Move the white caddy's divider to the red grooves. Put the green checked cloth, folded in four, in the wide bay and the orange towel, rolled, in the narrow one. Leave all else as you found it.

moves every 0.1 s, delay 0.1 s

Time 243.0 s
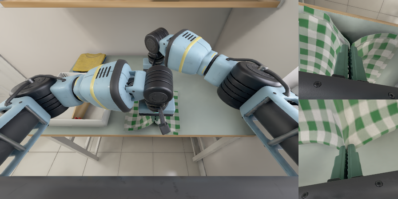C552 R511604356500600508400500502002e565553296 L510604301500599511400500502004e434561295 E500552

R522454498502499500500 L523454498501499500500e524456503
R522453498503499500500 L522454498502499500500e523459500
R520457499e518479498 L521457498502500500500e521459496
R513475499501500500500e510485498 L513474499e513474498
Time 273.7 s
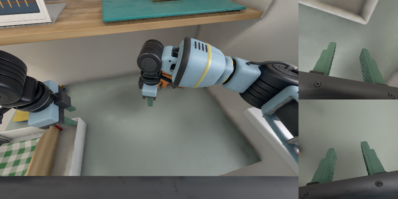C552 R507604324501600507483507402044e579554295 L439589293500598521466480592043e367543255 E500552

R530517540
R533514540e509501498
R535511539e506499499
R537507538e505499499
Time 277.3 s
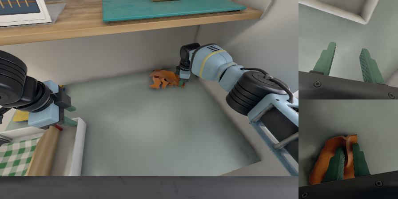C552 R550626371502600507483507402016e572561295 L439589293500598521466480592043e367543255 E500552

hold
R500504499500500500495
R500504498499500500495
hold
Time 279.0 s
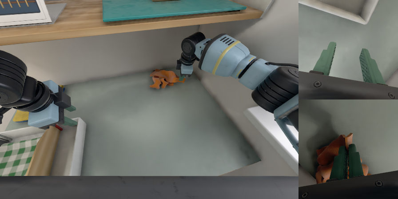C552 R547612367501599516490516402005e588556293 L439589293500598521466480592043e367543255 E500552

hold
B498499502
R500500500 B488497512
B473494527
B459490541
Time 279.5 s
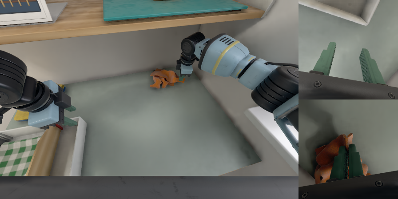C552 R547612367501599516490516402005e587556292 L439589293500598520466481592043e367542254 E500552

B450487550
B447486553
B450486550
B458489542
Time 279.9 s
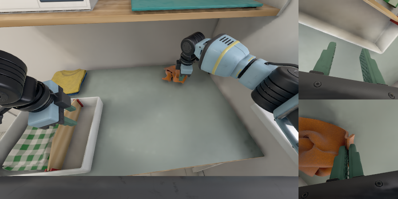C552 R547612367502599516490517402005e586556292 L439589293500598521466480592043e367543250 E500552

B471492530
B486496515
hold
hold
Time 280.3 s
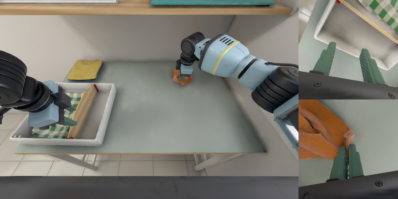C552 R547611367502599517490517402005e587556294 L439589294500598521466480592043e367543256 E500552

hold
hold
hold
hold
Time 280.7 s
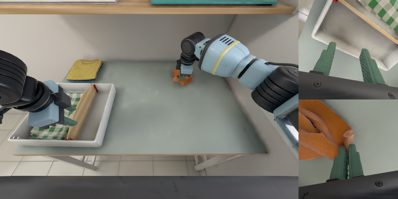C552 R547612367502599516490517402005e587556293 L439589293500598521466480592043e367543255 E500552

hold
R489490489505498500500 L504494505502501492500
R478479478510496499500 L508488510504502484500
R473473472511495499500 L509485511504502481500
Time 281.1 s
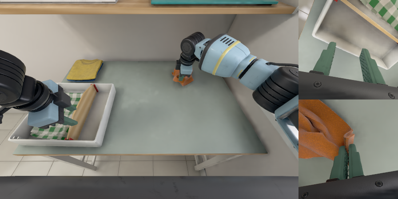C552 R545610365501598519491519402005e590556292 L439588294505597522465481592043e366543253 E500552

R472472472511495499500 L510485512504503481500
R472470474511496500500 L510486513504503481500
R473469476509497500500 L510486513504502481500
R474465478508498500500 L510486512504502481500
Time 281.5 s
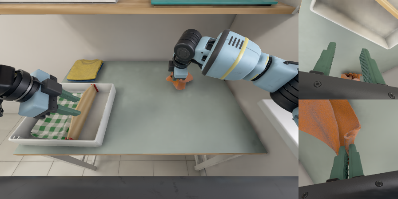C552 R531596351500593538498538407005e597551290 L444581300536589527464486592043e361544242 E500552

R475462480506498500500e492480504 L509487511504503482500
R476460482505499500500e488477505 L508488510504502483500
R476460482505500500500e485478505 L509488510504502484500
R476459482505500500500 L509487510504502484500
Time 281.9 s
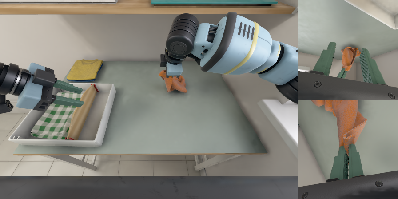C552 R522582344500589546500546411005e594544292 L448576305557577530464490593043e360545238 E500552

R477458484505500500500 L508487510504502483500
R480457485504500500500 L508487511504502483500
R482456486504500500500 L509487511504502483500
R485454488504500500500e484472499 L510487511504502483500
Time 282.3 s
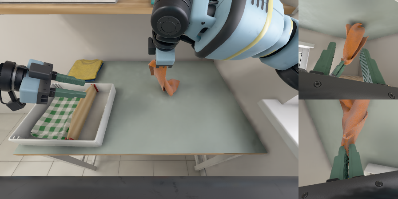C552 R512563336500586552500552414005e586534293 L452570309575558532465494593043e359546235 E500552

R487453489504500500500e487461494 L509487511504502482500
R489451490505500500500e491457490 L509486511504502482500
R490452490504500500500e490457487 L509486511504503482500
R490450490504500500500e489458485 L509485511504503482500
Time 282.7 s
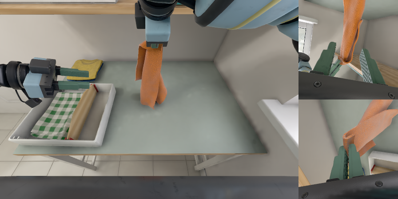C552 R506540330500582558500558418005e579514290 L456563315589532532467498594043e360550238 E500552

R490452490504500500500 L509487511504502482500
R494468494503500500500 L506491508503501488500
R498488498
L500499500
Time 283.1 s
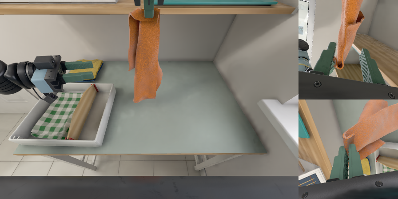C552 R503524327500579561500561421005e575505286 L459559319595511531469500595043e361555240 E500552

hold
hold
hold
hold
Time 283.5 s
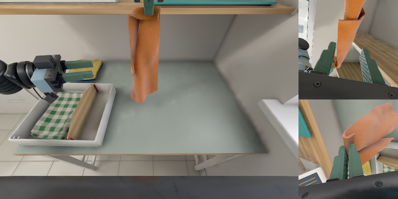C552 R503524327500579561500561421005e575505286 L459558319595511531469500595043e361555240 E500552

R500501501
hold
hold
hold
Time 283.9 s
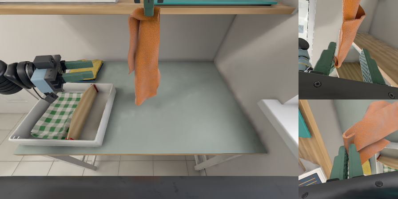C552 R503524327500579561500561421005e575505286 L459559319595511531469500595043e361555240 E500552

hold
hold
hold
hold
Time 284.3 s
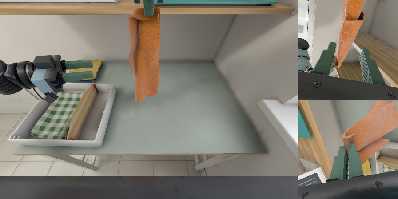C552 R503524327500579561500561421005e575505286 L459559319595511531469500595043e361555240 E500552

hold
hold
hold
hold
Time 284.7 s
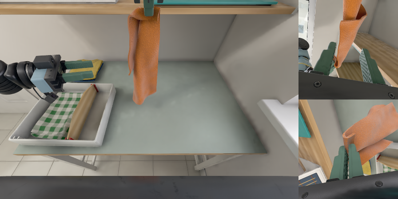C552 R503524327500579561500561421005e575505286 L459559319595511531469500595043e361555240 E500552

hold
hold
hold
hold
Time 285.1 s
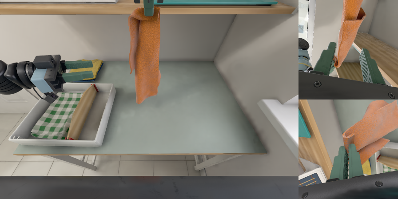C552 R503524327500579561500561421005e575505286 L459559319595511531469500595043e361555240 E500552

hold
hold
hold
hold
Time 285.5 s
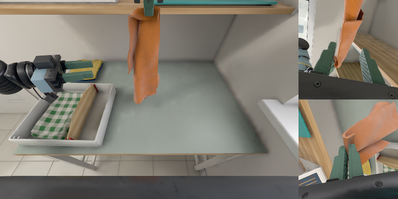C552 R503524327500579561500561421005e575505286 L459559319595511531469500595043e361555240 E500552

hold
hold
hold
hold
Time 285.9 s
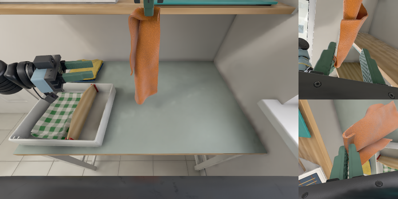C552 R503524327500579561500561421005e575505286 L459559319595511531469500595043e361555240 E500552

hold
hold
hold
hold
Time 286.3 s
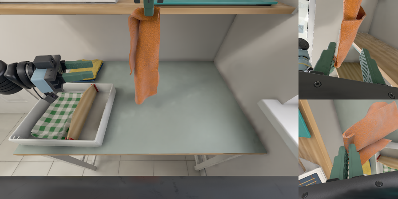C552 R503524327500579561500561421005e575505286 L459559319595511531469500595043e361555240 E500552

hold
hold
hold
hold
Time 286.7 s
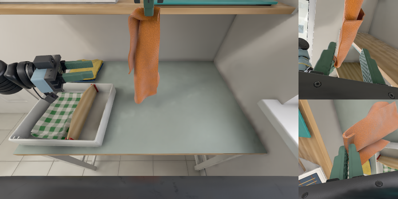C552 R503524327500579561500561421005e575505286 L459559319595511531469500595043e361555240 E500552

hold
hold
hold
hold
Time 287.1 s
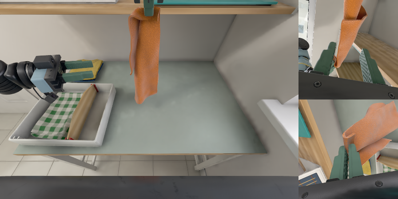C552 R503524327500579561500561421005e575505286 L459559319595511531469500595043e361555240 E500552

hold
hold
hold
hold
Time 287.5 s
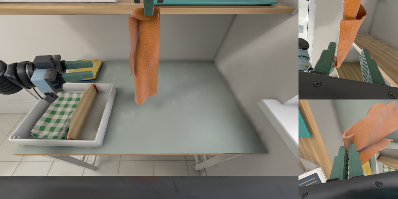C552 R503524327500579561500561421005e575505286 L459559319595511531469500595043e361555240 E500552

hold
hold
hold
hold
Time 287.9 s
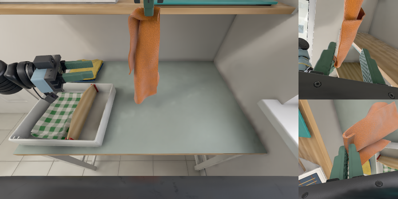C552 R503524327500579561500561421005e575505286 L459559319595511531469500595043e361555240 E500552

hold
hold
hold
hold
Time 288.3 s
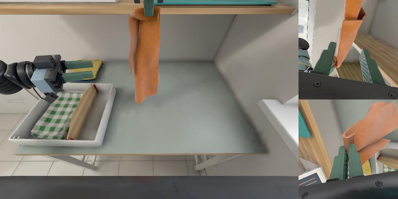C552 R503524327500579561500561421005e575505286 L459559319595511531469500595043e361555240 E500552

hold
hold
hold
hold
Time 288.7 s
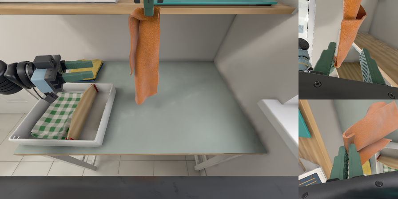C552 R503524327500579561500561421005e575505286 L459559319595511531469500595043e361555240 E500552

hold
hold
hold
hold
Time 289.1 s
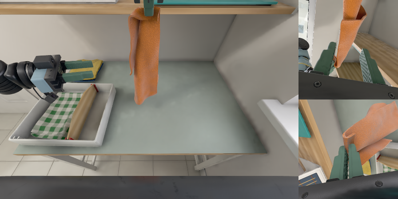C552 R503524327500579561500561421005e575505286 L459559319595511531469500595043e361555240 E500552

hold
hold
hold
hold
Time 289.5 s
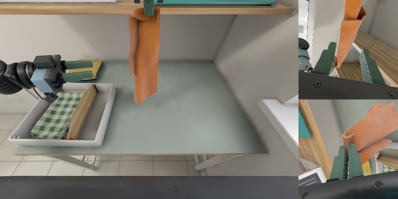C552 R503524327500579561500561421005e575505286 L459559319595511531469500595043e361555240 E500552

hold
hold
hold
hold
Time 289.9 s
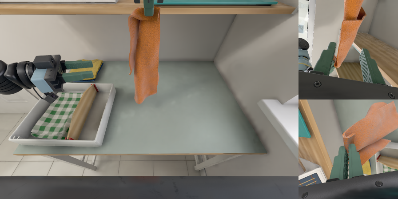C552 R503524327500579561500561421005e575505286 L459559319595511531469500595043e361555240 E500552

hold
hold
hold
hold
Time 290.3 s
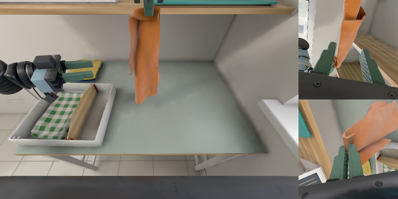C552 R503524327500579561500561421005e575505286 L459559319595511531469500595043e361555240 E500552

hold
R501499501500505501500 L504500502500499499500
R501499501500510501500 L507501505500498499500
R501500501499512500500e489489495 L508501506500497500500e503507506
R501500501499513500500e489485492 L508501505500497500500e503507506
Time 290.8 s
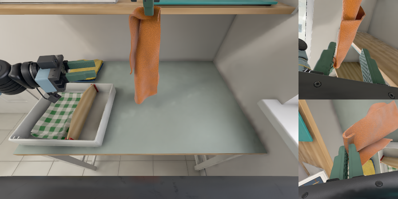C552 R503524328506579561492561421005e573505286 L461559320594510532467500595043e362556241 E500552

R501499500499513501500 L509501504500497500500e503505506
R502500500499513501500 L509500505500497500497e503505506
R502500501499513500500 L508500506500498500500e503503507
R501500501499513500500 L508501506500498500500e503501507
